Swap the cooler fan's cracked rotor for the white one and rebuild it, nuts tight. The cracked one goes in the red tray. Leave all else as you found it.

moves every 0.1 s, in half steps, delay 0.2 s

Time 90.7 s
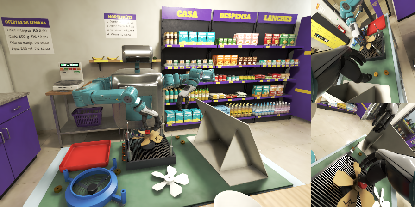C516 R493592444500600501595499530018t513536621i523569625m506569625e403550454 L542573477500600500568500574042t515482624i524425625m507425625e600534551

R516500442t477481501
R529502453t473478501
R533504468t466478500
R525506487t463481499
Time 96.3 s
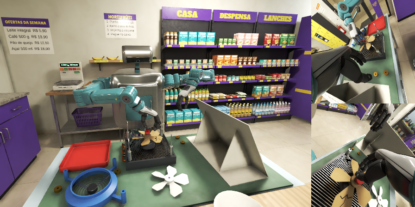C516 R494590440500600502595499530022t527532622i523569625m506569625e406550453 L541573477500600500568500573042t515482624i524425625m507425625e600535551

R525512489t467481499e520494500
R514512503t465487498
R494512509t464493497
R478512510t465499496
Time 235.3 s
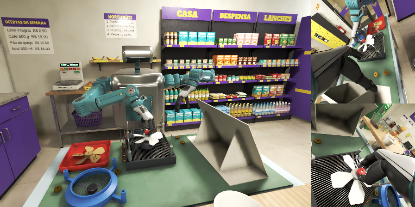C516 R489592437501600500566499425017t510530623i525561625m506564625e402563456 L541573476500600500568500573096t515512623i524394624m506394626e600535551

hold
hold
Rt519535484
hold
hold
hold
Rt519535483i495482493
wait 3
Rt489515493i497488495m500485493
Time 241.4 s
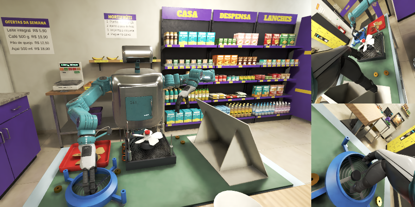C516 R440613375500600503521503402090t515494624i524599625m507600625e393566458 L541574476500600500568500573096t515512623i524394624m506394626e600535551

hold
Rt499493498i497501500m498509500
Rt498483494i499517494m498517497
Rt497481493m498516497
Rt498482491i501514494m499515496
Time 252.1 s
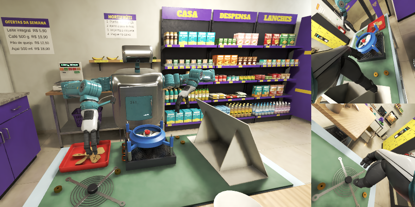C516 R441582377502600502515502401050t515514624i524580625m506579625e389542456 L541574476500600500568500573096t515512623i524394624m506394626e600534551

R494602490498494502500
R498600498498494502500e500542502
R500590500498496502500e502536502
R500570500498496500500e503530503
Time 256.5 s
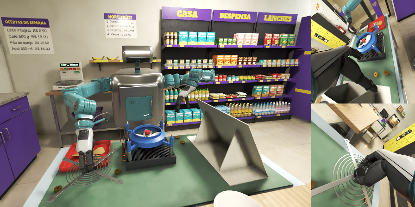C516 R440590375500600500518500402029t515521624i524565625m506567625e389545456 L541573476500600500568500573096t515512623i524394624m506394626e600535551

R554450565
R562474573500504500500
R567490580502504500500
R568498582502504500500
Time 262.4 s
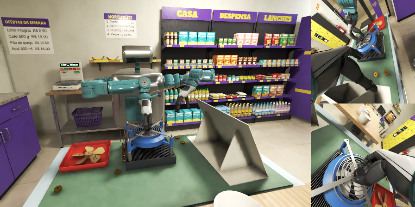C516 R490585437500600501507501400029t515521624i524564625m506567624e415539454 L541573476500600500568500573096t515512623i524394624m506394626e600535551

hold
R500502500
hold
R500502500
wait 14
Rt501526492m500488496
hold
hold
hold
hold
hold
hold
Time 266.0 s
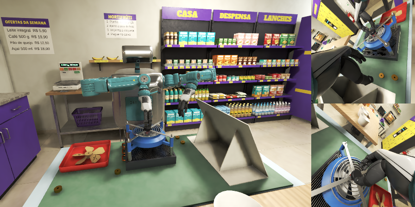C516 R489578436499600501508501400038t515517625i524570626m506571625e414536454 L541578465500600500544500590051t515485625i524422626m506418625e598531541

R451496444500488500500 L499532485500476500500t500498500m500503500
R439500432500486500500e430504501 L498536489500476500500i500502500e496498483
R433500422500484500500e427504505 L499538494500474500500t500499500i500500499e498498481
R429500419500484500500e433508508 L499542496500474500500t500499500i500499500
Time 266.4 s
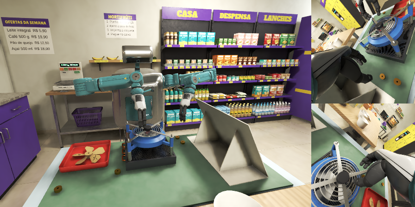C516 R480576425499600501517501401046t515516624i524577625m506577625e403536454 L540585461500600500527500596043t515483625i524425626m506424625e598531537

R429502421498484500500e436512511 L500546498500476500500i500499500
R432514424498482500500 L500548500500476500500
R438532429500480500500 L500548502500476498500
R449556442500480500500 L500548500500476498500
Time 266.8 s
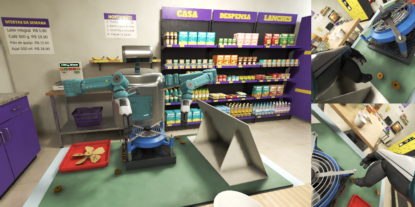C516 R465577408499600501530501404046t515516624i524577625m506577625e389539456 L540594461500600500508500600043t515482625i524424625m506424625e597533533

R464578459498480500500 L500546500500476500500
R480596479498482500500 L500546500500474500500
R491602492498484498500e489546506 L500548502500476500500
R498600498500486498500e495542505 L500546500500476500500
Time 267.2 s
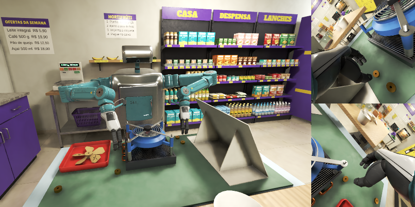C516 R457593398499600500543501410046t515516624i524577625m506577625e383548457 L540604461500600501489499599043t515482625i524424625m506424625e595536527

R500590500500488500500e499540504 L500542500500478500500
R500572502500490500500e502530502 L500536500500482500500
R500548502498492500500e499522504 L502528500498486500500
R500524502 L500514502
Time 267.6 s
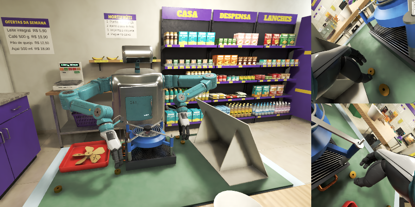C516 R457612398500600501551501414046t515516624i524577625m506577625e383556458 L540613461500600501474499596043t515482625i524424625m506424625e593541521

L500504502500498500500
R500500498 L500500500
hold
hold
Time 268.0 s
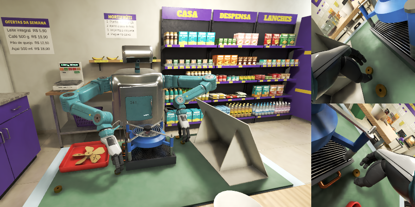C516 R457615398500600500553500415046t515516624i524577625m506577625e383558459 L540615461500600500471500596043t515482625i524424625m506424625e593542520

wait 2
R506512499t500507500i499495500m500495500 L502514500t500494500i500505500m500505500
R509524498 L504526501
R507532497t500506500i500495500m500495500 L504530501t500494500i500505500m500505500
R504528499t500505500i500495500m500495500 L502526498t500495500i500505500m500505500e494506490
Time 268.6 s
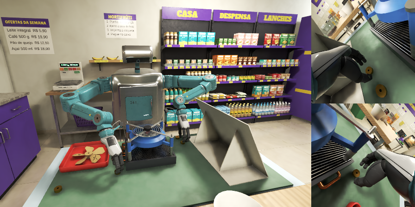C516 R457617398500600500553500415040t515519625i524575626m506575625e384559458 L541617461500600500471500596037t515479625i524427625m506427625e593543520

R502516500t500504500i500495500m500495500 L500516500t500495500i500505500m500505500e495500493
Rt500499500i500495500m500495500 Lt500495500i500505500m500505500e498500498
Ri500495500m500495500 Lt500500499i500505500m500505500
Rt500498500i500495500m500495500 Li500501500m500505500
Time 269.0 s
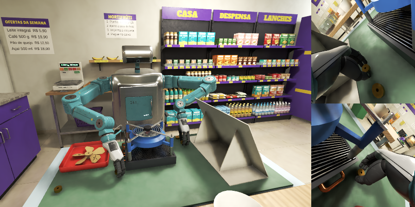C516 R458621398500600500553500415028t515525625i524568626m506568625e385561458 L541621461500600500471500596025t515473625i524433625m506433625e592544519

Ri500494500m500495500 Lt500497500i500501500m500501500
R498500500i500494500m500495500 L500500500t501488498i499504499m500502499
Ri500494500m500495500 Lt501481495i499508498m500505497
Ri500494500m500501500 Lt501484495
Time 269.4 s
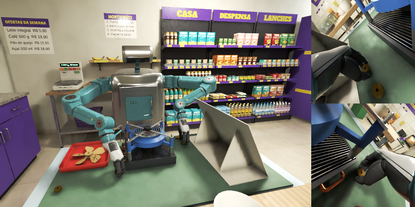C516 R458621398500600500553500415024t515523625i524562626m506563625e385561458 L541621461500600500471500596023t515474625i524435626m506436626e592544519

Rt500507499i500498499m500498499 Lt501484495i498509497m500507497
Rt501516496i499495497m500494497 Lt501485496i498510497m500508497
Rt502519496i498494497m500492497
Rt502514497m500494498 Lt501484495
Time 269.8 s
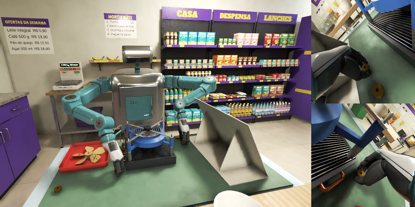C516 R458621398500600500553500415021t515523625i524558626m506561625e385561458 L541621461500600500471500596020t516470624i524435626m506436625e592544519

Rt502515497i498493498m500493497 Lt501483495
Ri499492497 Lt501482495
Rt501516496 Lm500508497
R500496500m499492497 L500496500i498510497
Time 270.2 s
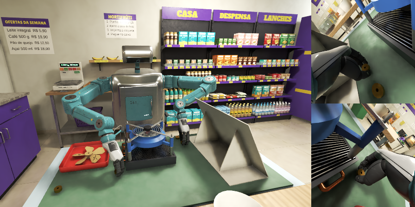C516 R458621398500600500553500415020t515525624i524559626m506561625e385561458 L541621461500600500471500596020t515471624i524436625m506436625e592544519

R500478500500498500500t501517495 L500470500t502481494m499509497
R500458500500494500500i498492497 L500440500500502500500i498511497
R500438500500488500500t502517495m500491496 L500416500500506498500t502480494
R502428500502482500500t502517496i498491497 L500404500500510498500m500509496e510452529
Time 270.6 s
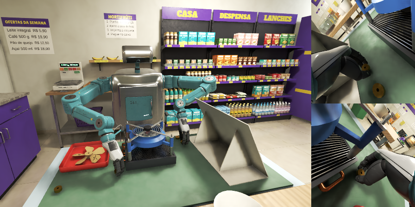C516 R458618398500600500554500416019t515525624i525558625m506561625e384559458 L541617461500600500471500596020t515471624i524435625m506437625e593542521

R502422498500478500500t502518496 L500398498500512500500t502479493e506452530
R500420500500476500500t503518495e496482499 L499398496502512500500i498512496e504454528
R498420500502476498500t503519495e497464497 L493402486502512500500e497456514
R498422500502478498500e501454496 L486408472500512500500e488456497
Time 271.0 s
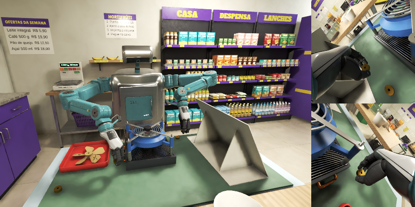C516 R458603398500600499565500424019t515525624i524558625m506561625e383553458 L541597461500600500478500598019t516470624i524435626m506437625e594532527

R500420498500478500500t502521494i497489496m500490495 L476426452500514500500
R504426501500478500500 L465446433500514500500
R509438504500478500500 L460472418500512500500
R518450510500478500500 L456490411500512500500
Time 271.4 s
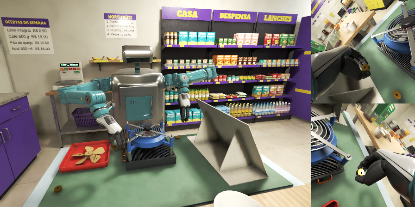C516 R458586398500600500577500436019t515525624i524558625m506560625e384545457 L537579453500600500488500599019t516470624i524436625m506437625e590524522

R534466522500478500500 L454498408500512500500e446490429
R543482528502480500500 L454500408498510500500
R547492529500482500500 L457502413498510500500
R542500525500486500500 L462504422498510502500
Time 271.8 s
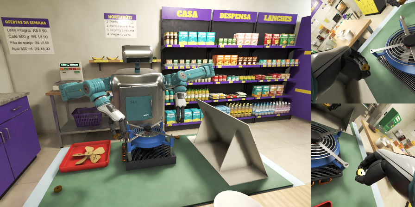C516 R463577401500600500586500450019t515525624i524558625m507560625e388542456 L528576434501600501497499600019t516470624i524436625m506437625e578521506

R529512518500488500500 L472508439498508500500
R516520512500490500500 L480514459498506500500t501479493
R507522506 L490522479
R503520503500496500500 L497526493
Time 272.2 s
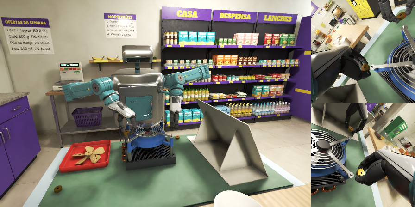C516 R471578406500600500591500459019t515525624i524558625m507560625e392544455 L520577419501600502503498600019t516470624i524436625m506437625e569524497

L500520498
R500504500
hold
hold
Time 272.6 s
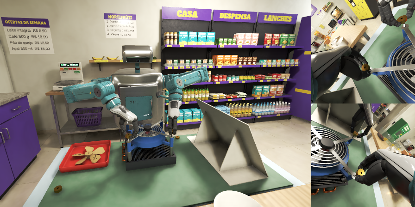C516 R472581406500600500592500461019t515525624i524558625m507560625e392545455 L519581417500600501504499600019t516470624i524436625m506437625e569526496

hold
R498500502 L500500502
R495500505e489494502 L499500504
R494502507 L499502504e500492502
R497506505 L499506504
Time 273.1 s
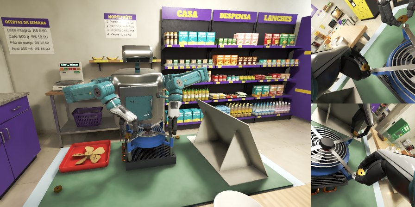C516 R471581407500600500592500461019t515525624i524558625m507560625e391545455 L519582418501600501504499600019t516470624i524436625m506437625e569526496

R500510502 L500508502500502500500
R500514500 L500512500
R500500500 L500500500500500500500
Lt500480493
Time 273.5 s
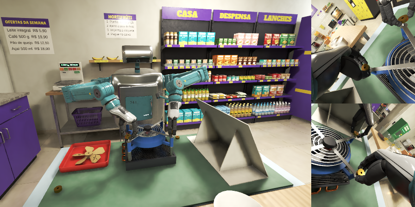C516 R471583407500600500592500461019t515525624i524558625m507560625e390545455 L519583418500600500505500600019t516470624i524436625m506437625e569526496

hold
R500498500
hold
hold
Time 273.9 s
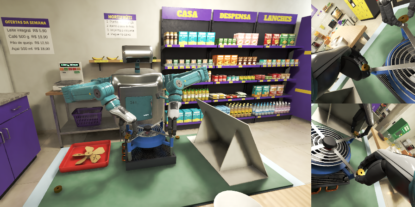C516 R471582407500600500592500461019t515525624i524558625m507560625e390545455 L519583418501600500504500600019t515470624i524436625m506436625e569526496

L500500498
L503502497
hold
L504500501
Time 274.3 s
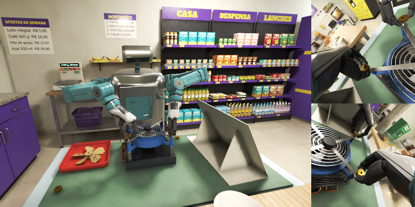C516 R471582407500600500592500461019t515525624i524558625m507560625e390545455 L519583418500600500505500600019t514470624i524436625m506437625e569526496

L503500505
L503500505
L499500504
L497500503
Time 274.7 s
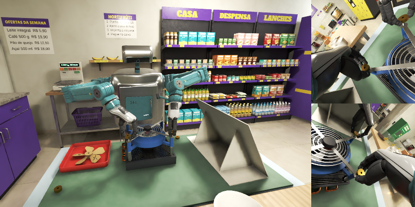C516 R471582407500600500592500461019t515525624i524558625m507560625e390545455 L519583418500600500505500600019t515470624i524435625m506436625e569526497

L495500503
L496500501
L497500497
L499500496
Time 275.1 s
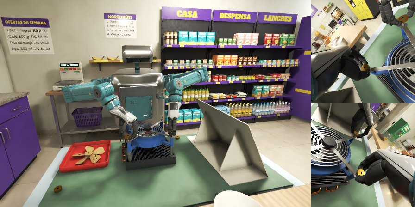C516 R471582407500600500592500461019t515525624i524558625m507560625e390545455 L519583418501600500504500600019t514470624i524436625m506436625e569526496

L503500497
L504500499
L504500501t503480494m500510496
L502502502
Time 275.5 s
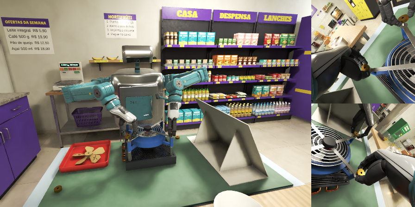C516 R471582407500600500592500461019t515525624i524558625m507560625e390545455 L519583418500600500505499600019t514470624i524436625m506436625e569526496

hold
L500500502
hold
Ri498490497m499490496
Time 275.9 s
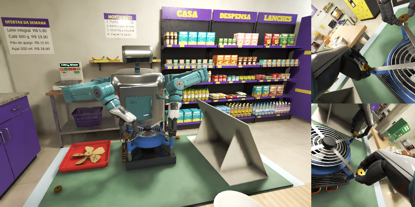C516 R471582407500600500592500461019t515525624i524558625m507560625e390545455 L519583418500600500504500600019t515470624i524436625m506437625e569526496

hold
L500500500
R500502500 L500502502
R500506500 L500506502
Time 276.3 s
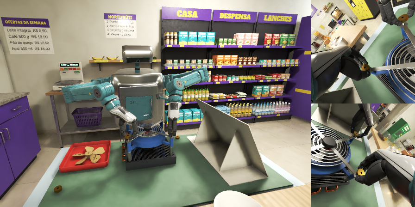C516 R471582407500600500592500461019t515525624i524559626m506560625e390545455 L519583418501600500504500600019t515470624i524436625m506437625e569526496

R500510500 L500508500
R500512502 L500508500
R500510502 L500506500
R500506500 L500504502
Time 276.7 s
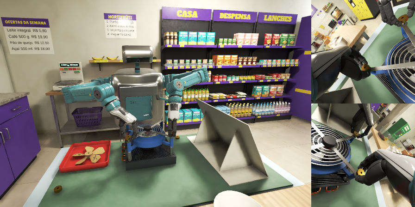C516 R471584407500600500592500461019t515525624i524559626m506560625e390546455 L519584418500600500504500600019t515470624i524436625m506437625e569527496

hold
hold
R500502500500514500500 L500502502500514500500
R500502500500530500500 L500502502500530500500
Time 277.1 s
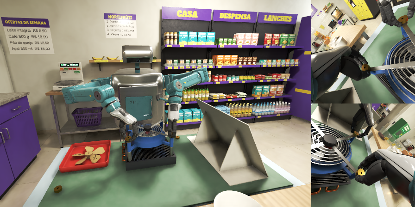C516 R471585407500600500592500461019t515525624i524559626m506561625e390547455 L519585418501600500504500600019t515470624i524436625m506437625e569527496

R500502500500536500500 L500502500500538500500
R500502502500538500500 L500502500500538500500
R500502502500538500500 L500502502500536502500
R500502502500540500500 L502502502502540502500e509516504
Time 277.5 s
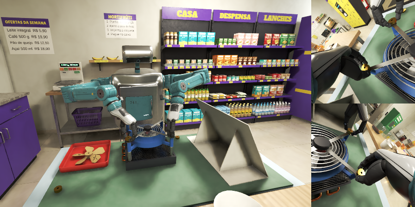C516 R471585407500600500580500440019t514526624i524559626m506561625e388545456 L519585418501600500529500596019t516470624i524436625m506437625e572530497

R500502502502556500500e513500497 L500502502502556500500
R500502502502574500500 L500502502500574498500t500480493e495552487
R500502502500586500500 L500502500500588500500e479578475
R501502504500596502500 L502502500500596500500e452572459
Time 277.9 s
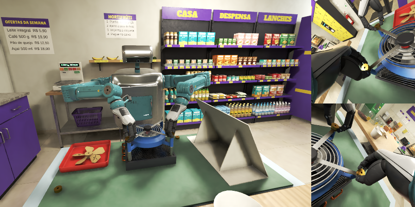C516 R471585407501600501549500413019t514526624i524559626m506561625e390544455 L519585418501600500564500577019t516470624i524436625m506437625e573537496

R501502504502586502500 L500502502500586500500
R501500504500550500500t505519494i498489495 L500500502500550500500
R501498504500516500500
hold
